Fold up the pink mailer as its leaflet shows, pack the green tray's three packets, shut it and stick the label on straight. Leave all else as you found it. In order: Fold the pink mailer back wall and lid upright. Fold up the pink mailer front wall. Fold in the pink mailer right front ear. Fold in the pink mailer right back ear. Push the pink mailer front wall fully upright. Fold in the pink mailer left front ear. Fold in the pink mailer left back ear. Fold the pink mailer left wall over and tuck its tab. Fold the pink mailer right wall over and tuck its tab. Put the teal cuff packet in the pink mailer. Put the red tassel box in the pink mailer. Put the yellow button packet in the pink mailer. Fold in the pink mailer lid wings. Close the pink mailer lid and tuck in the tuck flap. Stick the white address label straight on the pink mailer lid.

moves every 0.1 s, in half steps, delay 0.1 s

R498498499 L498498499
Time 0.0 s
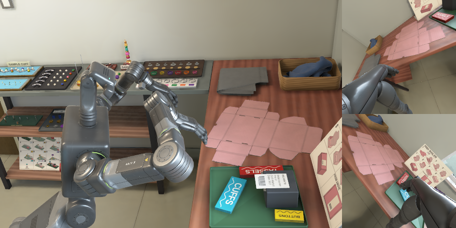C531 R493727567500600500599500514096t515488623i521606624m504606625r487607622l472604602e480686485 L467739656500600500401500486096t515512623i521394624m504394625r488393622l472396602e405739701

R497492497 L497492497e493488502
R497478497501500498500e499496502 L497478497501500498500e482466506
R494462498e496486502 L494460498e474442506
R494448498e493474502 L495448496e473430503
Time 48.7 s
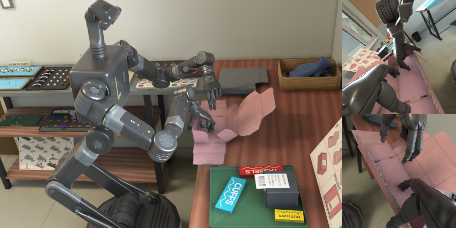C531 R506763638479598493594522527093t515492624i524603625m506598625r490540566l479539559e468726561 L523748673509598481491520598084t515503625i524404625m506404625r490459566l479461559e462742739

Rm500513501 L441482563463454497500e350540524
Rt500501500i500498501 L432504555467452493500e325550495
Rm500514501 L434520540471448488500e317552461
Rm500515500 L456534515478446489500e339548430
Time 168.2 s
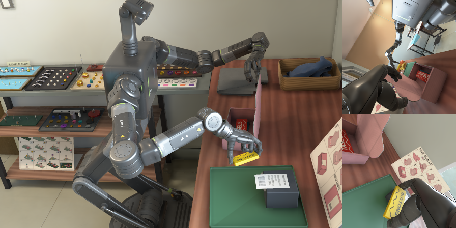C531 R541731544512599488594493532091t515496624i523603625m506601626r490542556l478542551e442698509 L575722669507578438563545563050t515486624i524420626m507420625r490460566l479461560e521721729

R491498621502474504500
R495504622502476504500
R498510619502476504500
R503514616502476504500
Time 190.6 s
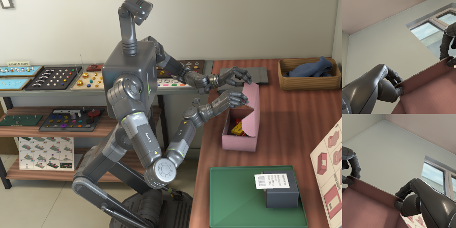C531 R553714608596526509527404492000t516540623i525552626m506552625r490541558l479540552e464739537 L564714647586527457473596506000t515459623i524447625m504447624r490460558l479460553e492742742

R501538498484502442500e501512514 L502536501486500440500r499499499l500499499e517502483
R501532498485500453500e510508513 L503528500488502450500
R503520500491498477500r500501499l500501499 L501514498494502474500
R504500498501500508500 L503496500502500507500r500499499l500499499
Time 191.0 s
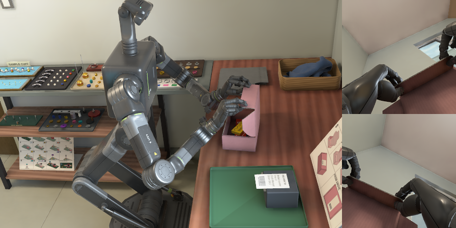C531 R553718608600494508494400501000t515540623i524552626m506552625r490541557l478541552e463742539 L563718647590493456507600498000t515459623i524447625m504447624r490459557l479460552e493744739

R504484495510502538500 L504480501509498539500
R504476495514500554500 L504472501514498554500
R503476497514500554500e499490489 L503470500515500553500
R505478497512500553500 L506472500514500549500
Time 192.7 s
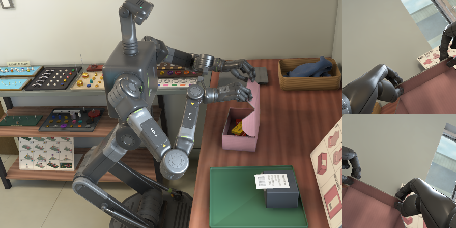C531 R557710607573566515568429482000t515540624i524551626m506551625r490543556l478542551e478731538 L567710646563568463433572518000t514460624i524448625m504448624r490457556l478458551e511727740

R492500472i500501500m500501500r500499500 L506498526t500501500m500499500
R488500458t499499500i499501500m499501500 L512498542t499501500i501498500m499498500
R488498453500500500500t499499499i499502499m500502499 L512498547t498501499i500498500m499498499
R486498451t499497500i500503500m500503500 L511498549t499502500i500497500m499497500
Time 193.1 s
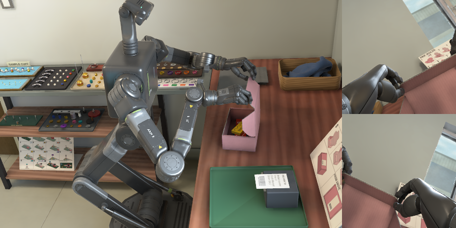C531 R555710602573566515568429482001t516537624i524554626m506553625r490542556l478542551e474730534 L569710652563568463433572518002t515462624i524446625m504446624r490458556l478458551e509725745

R495502448495502503500t500491500i500511499m500510500r500498502l500499501e464472459 L514506549506498502500t500509500i500490500m500490501r500501502l500500503
R510508445486508504500t500487500i500515500m500514500r500499506l501498505e481470467 L522516548513494506500t500514500i500485500m502485501r500502506l500501503
R519522450481514510500t500484500i499516499m500517500r500499506l500498504e497480485 L532528543516490509500t500517500i500482500m502481500r500500505l501502506
R518540460480518514500t500482501i500517500m500518501l501499506e506496502 L536540531515488510500t500518500i500482500m502481500r500501503l500501503
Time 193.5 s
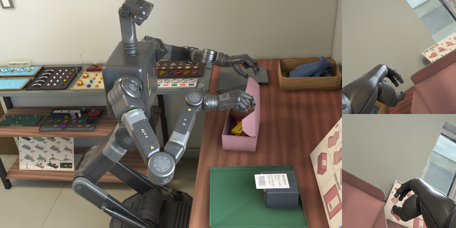C531 R555711592572568511569429483018t515529624i524563626m506562625r490540559l478541552e467724526 L572711660562571467431570520019t515470624i524436625m504436625r490459559l478459553e504721753

R515550476483524520500t500482501i500517500m500518501r500500502e526512522 L534548513512488510500t500518500i500483500m501482500r500500502
R514554493486528522500t500484500i500516500m500516500r500500502l501499504 L528550495509486511500t500515500i500486500m501487500r500500502l500500502
R510540503490524518500t500492500r500500502l500500502 L518536489506490508500r500500502
Ri500504500r500500502l500500501 L507516492503494503500r500500502
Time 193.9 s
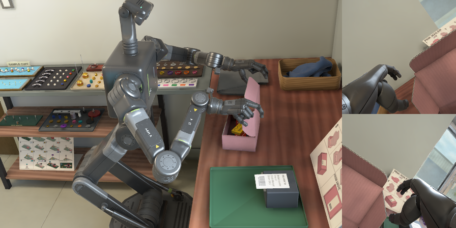C531 R558722586562578490575438479066t515506625i524587626m506587626r490540564l479539559e471726530 L579722664559578480424562519066t515493624i524412625m506412625r490459563l478460557e506721751

Rr500500502 Lr500500502l501500501
L496498499r500500502l501500501
R497498500500500500500
R500500503502498501500 L497500497499502502500l500501501
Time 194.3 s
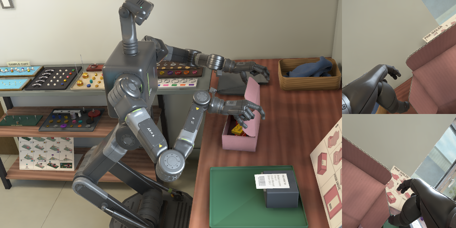C531 R558723586560579486576439477070t515505625i524589626m506590625r490540566l479539559e474728533 L580723663559579481423562519071t515496624i524410625m506411625r490460565l479460559e507723749

R498500517503494503500 L492500488497508503500
R496500529506488505500 L486500477498514506500
R496502536507484504500 L479500469496518507500e506486505
R497502534509480505500 L479502469494522510500e505482510
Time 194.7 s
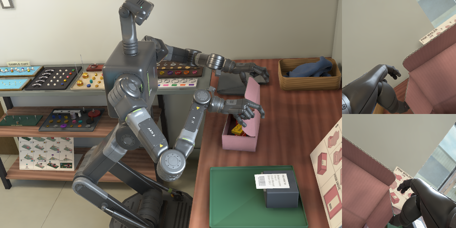C531 R558724590558581492579442480070t515505625i524589626m506590625r490540566l479539559e475728534 L578724660555580477423560523071t514496624i524410625m506411625r490460566l479461559e507723749

R499502528516472509500 L487500473491530516500e501476517
R505498522524462512500 L493500478488540524500t501500500e499462526
R507496516529454515500t501499499 L497494479482546527500e502448531
R508494515531452516500 L500494482481548528500
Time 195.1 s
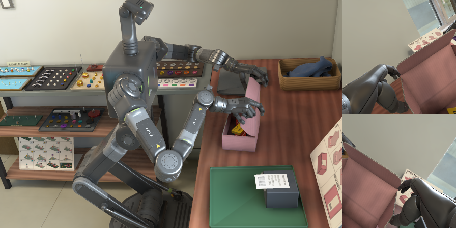C531 R559725597552584514585449491070t514505625i524589626m506590625r490540566l479539559e473726530 L575725654537584461423551537071t514496624i524410625m506411625r490460566l479461559e508718752

R508494512529456515500 L500494484482544527500t502499501
R508494512525458514500 L502492486486540525500e517472496
R510494513519456514500 L503494484490542523500e522506474
R510496516515454516500t502502501 L500496479495548522500e530528452
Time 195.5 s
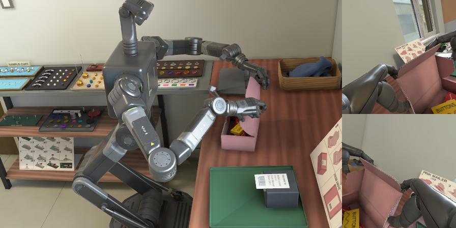C531 R560724600534584543590458511071t514503624i524589626m506590625r490540566l479539559e469718523 L575724650507583445428542555071t514496625i524410625m506411625r490460566l479461559e510708755

R511498518511450518500e533480507 L495500478499552520500e539528439
R510496519511446518500e545502528 L495496475501556520500t502498500
R500498524508446512500 L490498478501554514500
R482504524498454499500t502503500 L475504486500544497500
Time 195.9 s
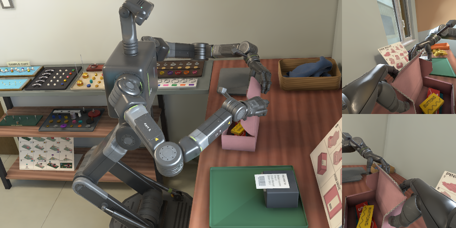C531 R562724604506582557586467539072t514503624i524589626m506590625r490540566l479539559e475713524 L574724646475582448447533578071t515497625i524410625m506411625r490460566l479461559e518712743

R465512522490466487500t502502500i500501500 L459514499500532484500t502500500
R456518520489480480500t500506500i500498500m500497500r500500499 L454518505501520477500t500494500i500503500m500503500
R459522517490488478500t499508501i500496500m500496500r500500497l500500498 L457520508500512476500t498488500i500507500m500506500r500500497l501500498
R463526516490492481500 L461526506498508477500t498484500i500508501m500507500
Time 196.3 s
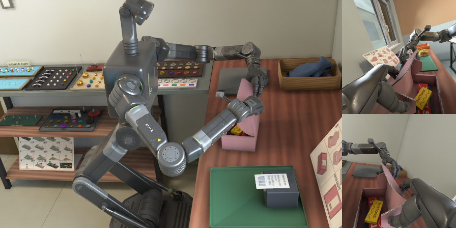C531 R557726607501584554574464557072t516503624i523590625m506589625r490540566l479539559e477715527 L568726646472584453466537587072t516497625i524410625m506411625r490460566l479461559e519714739

R468528512492492482500t499508500i500495500m500497499r500500497l501500497 L466530505497508479500t499491500i500505500m500503499r500500497l501499497
R471532512493494481500t498505500m500499500r500500497 L469532505497508479500i500507500m500503500r500500497
R472534511491494479500t498502499i501497500l500500498 L471534506497506479500t499499500l500500498
R474534509491494479500r500501498l500501498 L475534505495506478500i500505500r500500497l500500498
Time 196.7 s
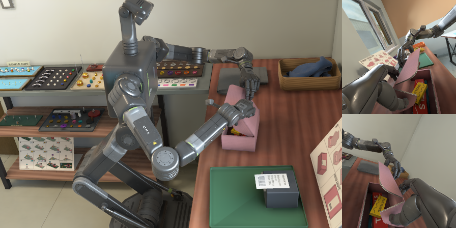C531 R551732610510587549565457563063t515508625i523587625m506585625r490540562l479539556e471718525 L561732647483587453477543587058t515489625i524414625m506417625r490460562l479460556e513719744

R478534507491494479500t499500500r500501499l500501499 L478536505495506478500t498500500i500503500r500499498
R482534506493494478500i500499500r500501501l500500501 L482536503495504478500i500502500m500499500r499499499
R485530505494496482500t500501500m500501500 L486532504497504482500i500501500r499499501l500500501
R492518503496498489500r500500502l500499502 L493518502499502489500r500500502l500500502
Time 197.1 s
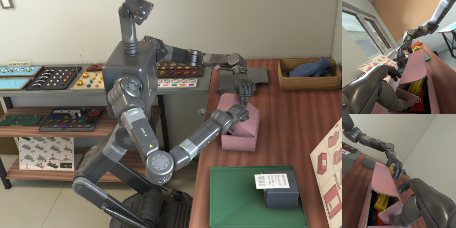C531 R546740611523587544555452568066t514505624i524587625m506585625r490541561l479540556e466721524 L557740648496587450489549586059t514491625i524417625m506418625r490459560l479460554e507723748

Rr500500502 Lt500499500r500500503l500500502
Rt501502500 Li500501500l500500502
Ri499500500r500500502l500500501 Lr500500502
hold
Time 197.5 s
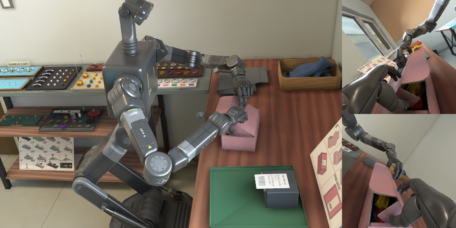C531 R546741612525587543553451569066t514505624i524587625m506586625r490541563l479539557e464722524 L556741648499587450491550586060t515492625i524416625m506418625r490459563l478460557e506724749

R500498500t501501500 L498498499t500499500l501500501
R507484485503492508500 L500488497520504499500m500499500r500500501
R519468466508482518500i501500500l501500501 L502476494546508495500e560436483
R551468459503476521500i501501500m500502500r500500502l500500502 L501466490565506495500i500501500
R580488468492476519500t500499500i500502500m500503500 L496466489569500496500
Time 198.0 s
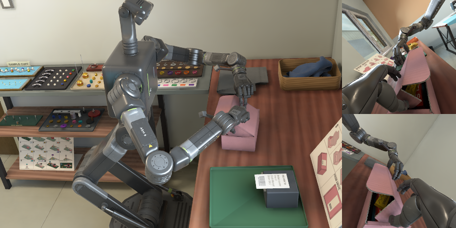C531 R547739609517587546552452571066t515505624i523587625m506586625r490541564l479539558e466721524 L557739648499593463494537593062t514493625i524415625m506417625r490459564l479460558e511719747

R599508490486476517500i500502500l500500501 L488464487569496496500
R600524510486478517500 L482462487569492499500t501498500
R583542532488480516500 L476464479564484499500
R567558547491482513500 L469466468557476499500t501501500i500498500m500497500r500500502l500500501
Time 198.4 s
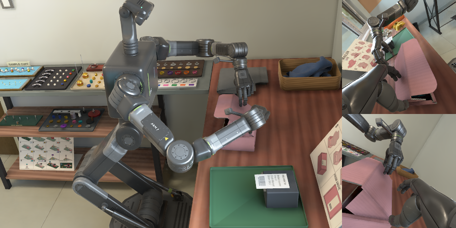C531 R565740605498591542544463582069t515505624i524589625m506589625r490541566l479539560e487718536 L555733648501599510492490599061t514492625i523416625m506417625r490459564l479460558e526703735

R541566554495484509500 L462478449535460496500t500504500i501493500m500494500
R519564548499486507500 L457492431511444494500i501492500r500501501
R500552537500490506500e523504546 L453500420497434492500i501494500
R488534526499494504500e507506522 L453502420492434491500i501496500
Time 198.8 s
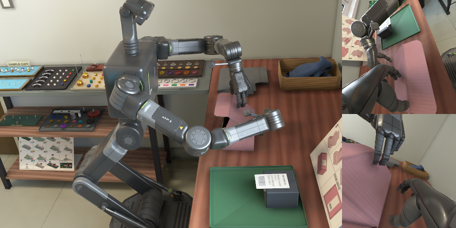C531 R574752615485591538536469588069t515505624i524589625m506589625r490541566l479539560e501718555 L549728639496593535466465588068t515494625i523411625m506412625r490459566l479461559e534694718

R488516514 L466500442492452493500
L482500472i501500500
L495498496i500501500
Li500502500
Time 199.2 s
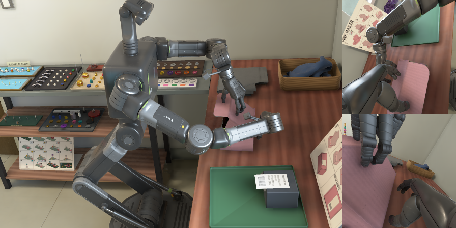C531 R572757618482591537534470589069t515505624i524589625m506589625r490541566l479539560e502719557 L542729627490595529438471573071t515495625i524407625m506411625r490460566l479461559e535695708

Li500503500
hold
Li500503501
R497496500 L496498502i500503501
hold
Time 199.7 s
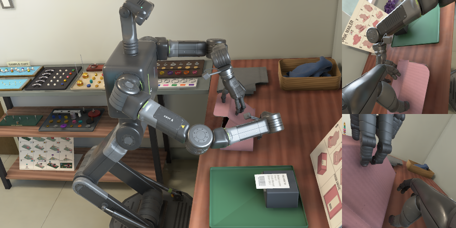C531 R573757618482591537535470589069t515505624i524589625m506589625r490541566l479539560e502719557 L542729627490595529439471573071t515495625i524409625m506411625r490460566l479461559e535695708

Li500503500
R497498500 Li500503500
hold
hold
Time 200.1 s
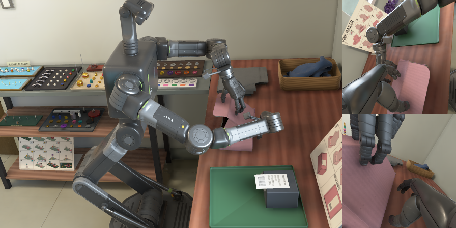C531 R572757618482591537535470589069t515505624i524589625m506589625r490541566l479539560e502719557 L542729627490595529439471573070t515495625i524411626m506411625r490460566l479461559e535695708

R493498502500498500500 L479496497483492483500
R489498504 L464498493465488467500
R486496507500496500500 L464506496454492458500
R486496507 L480516499453498460500t501500500i500499500
